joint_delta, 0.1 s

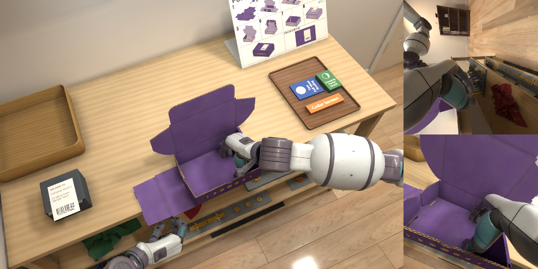R joints 64 28 -67 98 21 -67 69, 728 27 825, 3 18 -98, 100 1 3, 60, tips 21 18 153, 30 98 155, 6 98 155. L joints 23 50 -24 96 104 -42 -137, 641 289 761, 77 -22 -60, 29 96 2, 14, tips 22 -41 153, 30 -75 155, 6 -75 154. Torso joints 514. Base. Camera 272 272 1808, 51 -17 -84, -39 -92 -5

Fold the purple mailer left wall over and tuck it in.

R498497499484517508493505t500500500i500500500m500509503 L540482487455501479492499t500500500i500500500m500500500 B500500500
